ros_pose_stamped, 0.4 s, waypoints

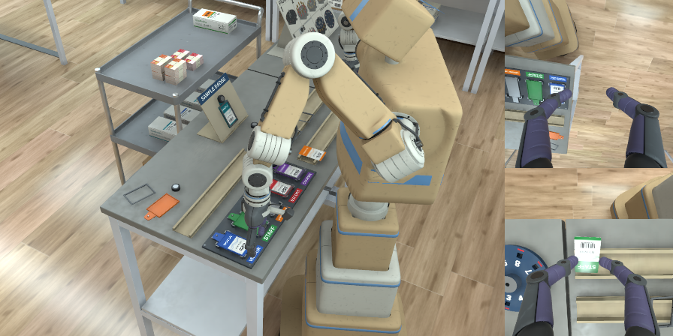R 8 -602 69, -18 9 -98, 44 90 0, 31, tips 0 -25 146, 0 23 146. L 324 332 226, 0 0 -100, 22 98 0, 53, tips 0 35 146, 0 -35 147. Base. Camera 261 1165 1204, 7 -75 -66, -100 -8 0
right_pose: {position: {x: 0.0082, y: -0.6017, z: 0.0695}, orientation: {x: -0.226, y: -0.969, z: -0.022, w: 0.100}}
right_gripper: {position: 0.0315}
right_thumb: {thumb_x: 0.0000, thumb_y: -0.0247, thumb_z: 0.1458}
right_index: {index_x: 0.0000, index_y: 0.0234, index_z: 0.1463}
left_pose: {position: {x: 0.3244, y: 0.3316, z: 0.2258}, orientation: {x: 0.109, y: 0.994, z: 0.001, w: 0.001}}
left_gripper: {position: 0.0534}
left_thumb: {thumb_x: 0.0000, thumb_y: 0.0353, thumb_z: 0.1459}
left_index: {index_x: 0.0000, index_y: -0.0346, index_z: 0.1467}
base: {forward: 0.0000, left: 0.0000, turn_left: 0.000}

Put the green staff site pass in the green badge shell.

right_pose: {position: {x: 0.0116, y: -0.6073, z: 0.0478}, orientation: {x: -0.224, y: -0.974, z: 0.011, w: -0.026}}
right_gripper: {position: 0.0467}
right_thumb: {thumb_x: 0.0000, thumb_y: -0.0319, thumb_z: 0.1462}
right_index: {index_x: 0.0000, index_y: 0.0310, index_z: 0.1470}
left_pose: {position: {x: 0.3241, y: 0.3319, z: 0.2258}, orientation: {x: 0.109, y: 0.994, z: 0.000, w: 0.001}}
left_gripper: {position: 0.0533}
left_thumb: {thumb_x: 0.0000, thumb_y: 0.0353, thumb_z: 0.1460}
left_index: {index_x: 0.0000, index_y: -0.0353, index_z: 0.1468}
